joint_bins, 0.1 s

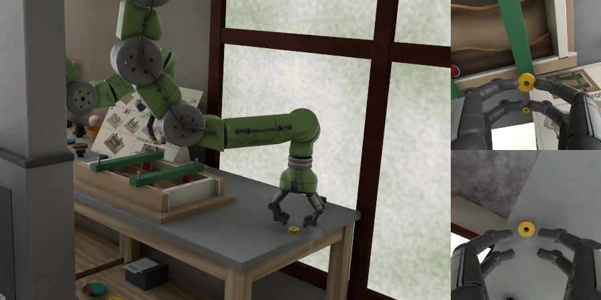R joints 29 -7 31 70 143 114 -6, 421 -382 793, 0 0 -100, -50 87 0, 36, tips 18 -26 130, 18 26 131, -18 25 131, -18 -26 131. L joints -5 -9 32 89 121 146 22, 448 163 893, 0 0 -100, 25 97 0, 21, tips 18 19 131, 18 -18 130, -18 -10 127, -18 11 128. Torso joints 785. Base. Camera -748 -1203 1333, 71 66 -24, 68 -73 4

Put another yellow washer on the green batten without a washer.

128 129 126 127 130 125 130 74 128 128 128 128 128 128 128 128 128 128 128 128 128 129 126 128 130 126 130 12 128 128 128 128 128 128 128 128 128 128 128 128 128 128 128 128
